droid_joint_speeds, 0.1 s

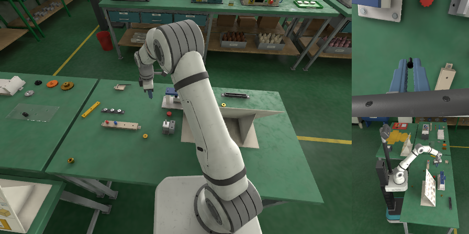R joints -26 43 86 0 51 -70, 612 266 149, 0 0 -100, -100 -9 0, 9. Torso joints 591. Base. Head -2 53. Camera -3 148 764, 60 -2 -80, -4 -100 0

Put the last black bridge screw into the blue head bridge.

[0.19, -0.01, -0.11, -0.05, 0.11, -1.79, 1.00, 0.000, 0.000, 0.000, 0.00, 0.00, 0.00]
